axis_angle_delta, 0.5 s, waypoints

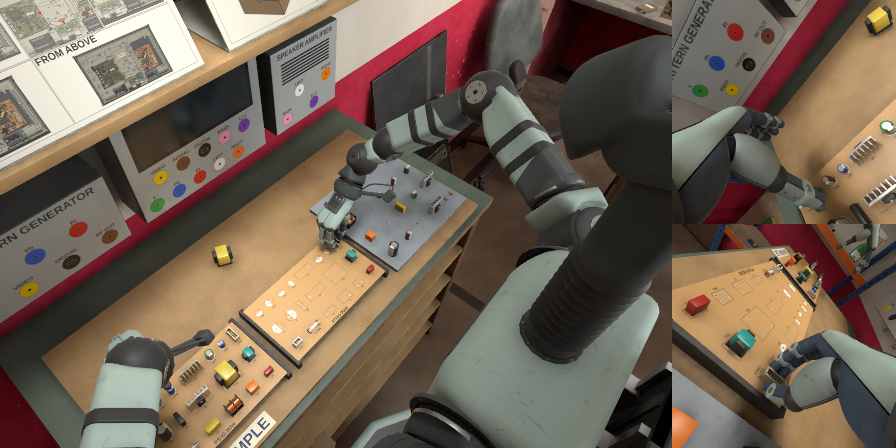R 502 -161 45, -6 5 -100, 5 100 5, 13, tips 13 25 104, 20 50 106, 5 51 105, -8 36 47. L 508 301 156, 0 0 -100, -100 0 0, 81, tips 13 10 103, 18 -89 104, 3 -89 105, -11 -90 102. Base. Camera 93 338 904, 40 -49 -78, -75 -66 3

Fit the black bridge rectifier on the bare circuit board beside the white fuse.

right position: 0.1 -0.1 1.7; gripper: 2.6; thumb: 0.0 -0.6 0.1; index: 0.0 0.8 0.0; middle: 0.0 0.7 0.0; ring: 0.0 -0.2 0.8
left position: 0.0 0.0 0.0; rotation: 0.21 -0.97 0.12 0.1
base: 0.0 0.0 0.0
